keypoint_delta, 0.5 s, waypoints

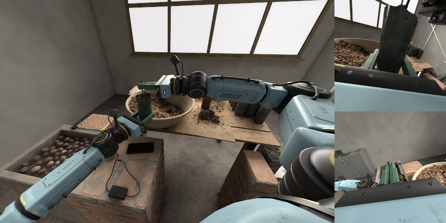R -99 156 422, -97 9 23, 23 -2 97, 2. L -94 292 438, 58 -10 81, 81 0 -59, 59. Camera 498, 0 54 84, 100 0 0

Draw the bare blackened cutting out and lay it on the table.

R499464499499499493501500502 L501500500494500505503499498
